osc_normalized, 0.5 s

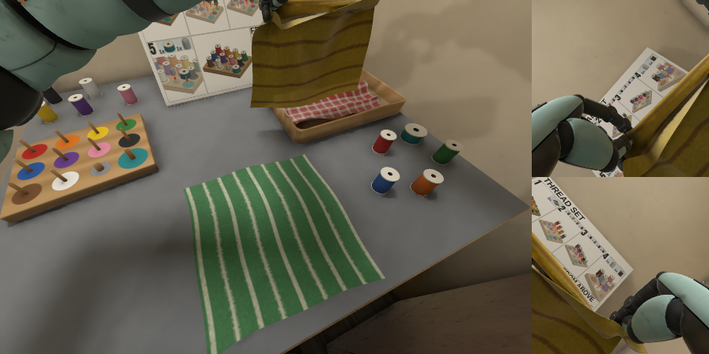R 734 -175 225, 44 20 -87, 80 35 48, 0, tips 9 52 97, 17 33 102, 4 61 105. L 661 -8 227, 46 14 -88, -84 -24 -48, 0, tips 18 -46 99, 24 -52 105, 4 -29 99. Base. Head 0 28. Camera 305 -1 314, 60 0 -80, 0 -100 0

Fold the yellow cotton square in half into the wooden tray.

[0.129, -0.392, 0.000, 0.005, -0.011, 0.001, 1.00, 0.000, 0.000, 0.000, 0.000, 0.000, 0.000, 0.000, 0.000, 0.000, 0.137, -0.395, -0.001, 0.006, -0.019, -0.009, 1.00, 0.000, 0.000, 0.000, 0.000, 0.000, 0.000, 0.000, 0.000, 0.000, 0.000, 0.000, 0.000, 0.000, 0.000]
